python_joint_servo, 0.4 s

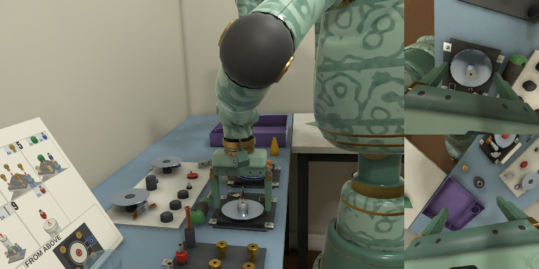R joints 104 28 -101 103 -111 97 -127, 434 -88 295, -1 2 -100, 15 99 2, 110. L joints -15 69 -33 129 61 -81 11, 196 332 28, 0 0 -100, 91 42 0, 103. Torso joints 418. Base. Camera -216 918 380, 64 -73 -25, -76 -64 -7
right.servo_j([1.816, 0.481, -1.757, 1.797, -1.936, 1.698, -2.219])
right.gripper.move(0.110)
left.servo_j([-0.267, 1.207, -0.573, 2.255, 1.061, -1.413, 0.190])
left.gripper.move(0.103)
torso.move(0.418)
base.move(0.000, 0.000, 0.000)

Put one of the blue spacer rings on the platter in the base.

right.servo_j([1.816, 0.480, -1.757, 1.796, -1.936, 1.698, -2.220])
left.servo_j([-0.068, 1.166, -0.564, 2.237, 1.280, -1.602, 0.195])
